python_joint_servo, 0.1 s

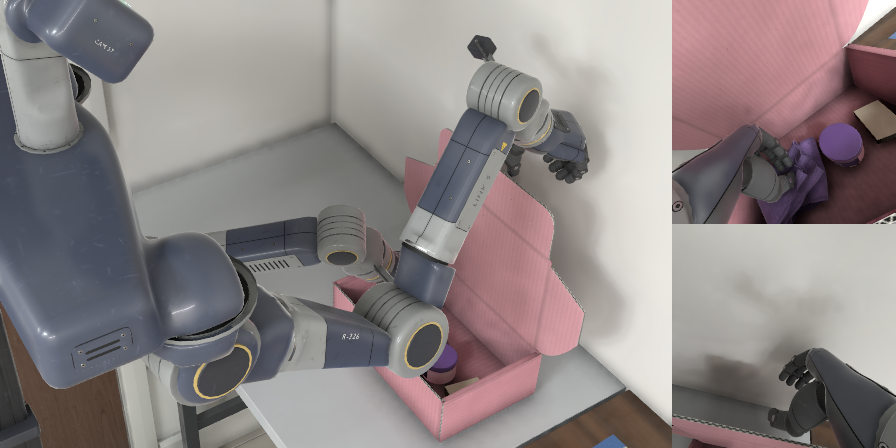R joints -5 66 -10 73 10 -95 33, 655 -64 318, 7 34 -94, 99 -17 1, 42, tips 15 18 124, 21 75 125, 4 75 125, -12 76 122, -27 78 109. L joints -12 23 -24 87 -13 -77 37, 518 6 34, 1 0 -100, -100 0 -1, 7, tips 16 -35 124, 21 -56 124, 4 -57 125, -13 -52 122, -28 -54 109. Torso joints 594. Base. Camera -195 -910 1183, 41 65 -64, 85 -53 1
right.servo_j([-0.082, 1.149, -0.166, 1.269, 0.182, -1.664, 0.584])
right.gripper.move(0.042)
right.move_thumb(0.015, 0.018, 0.124)
right.move_index(0.021, 0.075, 0.125)
right.move_middle(0.004, 0.075, 0.125)
right.move_ring(-0.012, 0.076, 0.122)
right.move_little(-0.027, 0.078, 0.109)
left.servo_j([-0.217, 0.404, -0.427, 1.511, -0.226, -1.349, 0.651])
left.gripper.move(0.007)
left.move_thumb(0.016, -0.035, 0.124)
left.move_index(0.021, -0.056, 0.124)
left.move_middle(0.004, -0.057, 0.125)
left.move_ring(-0.013, -0.052, 0.122)
left.move_little(-0.028, -0.054, 0.109)
torso.move(0.594)
base.move(0.000, 0.000, 0.000)

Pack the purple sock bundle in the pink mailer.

right.move_middle(0.004, 0.076, 0.125)
left.servo_j([-0.217, 0.410, -0.425, 1.519, -0.223, -1.362, 0.647])
left.gripper.move(0.008)
left.move_thumb(0.016, -0.034, 0.124)
left.move_index(0.021, -0.058, 0.125)
left.move_middle(0.004, -0.058, 0.125)
